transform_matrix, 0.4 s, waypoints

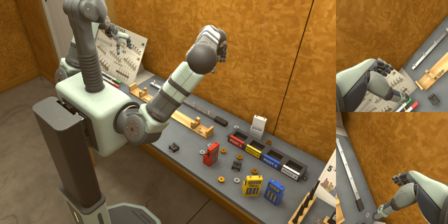R 571 -146 346, 0 0 -100, 93 38 0, 81, tips 13 -10 103, 18 89 104, 3 90 105, -11 90 102. L 456 339 295, 0 0 -100, -100 0 0, 68, tips 13 1 105, 18 -79 106, 3 -80 105, -10 -80 102. Base. Camera -376 -762 1031, 55 53 -65, 68 -73 -2
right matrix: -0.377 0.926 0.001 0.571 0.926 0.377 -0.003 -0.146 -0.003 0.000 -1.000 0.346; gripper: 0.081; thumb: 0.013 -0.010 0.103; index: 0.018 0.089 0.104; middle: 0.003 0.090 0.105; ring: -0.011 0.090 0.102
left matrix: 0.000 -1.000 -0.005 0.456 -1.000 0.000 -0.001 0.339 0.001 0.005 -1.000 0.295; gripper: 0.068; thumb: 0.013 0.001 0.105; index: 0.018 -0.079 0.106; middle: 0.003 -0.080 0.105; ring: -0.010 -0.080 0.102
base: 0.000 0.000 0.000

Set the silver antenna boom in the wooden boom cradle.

right matrix: -0.848 0.530 0.006 0.550 0.530 0.848 -0.002 -0.220 -0.006 0.002 -1.000 0.275
left matrix: 0.000 -1.000 -0.001 0.493 -1.000 0.000 -0.001 0.264 0.001 0.001 -1.000 0.238; gripper: 0.035; thumb: 0.013 -0.017 0.105; index: 0.018 -0.062 0.106; middle: 0.003 -0.062 0.105; ring: -0.010 -0.063 0.102
